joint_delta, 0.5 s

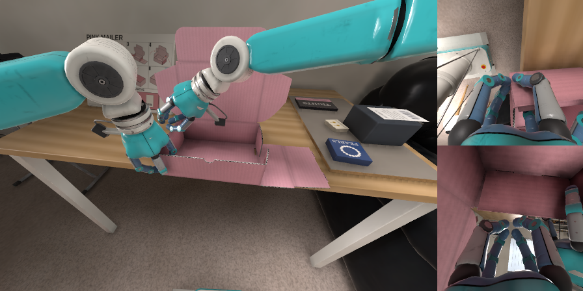R joints 72 15 -81 71 90 -28 -73, 489 146 843, 13 75 -65, -72 52 46, 11, tips 0 -11 123, 15 0 123, 0 13 123, -11 0 124. L joints 40 35 -54 111 48 -94 -73, 390 148 774, 10 -5 -99, 78 62 5, 8, tips 0 14 122, 7 0 119, 0 -8 120, -12 0 122. Torso joints 432. Base. Head 2 40. Camera 162 3 1034, 77 3 -64, 4 -100 0

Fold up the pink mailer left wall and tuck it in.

R453487517468521520420489t500508500i491500500m500491500r508500499 L500500500497501501498492t500493496i497500499m500505497r507501496 B500500500
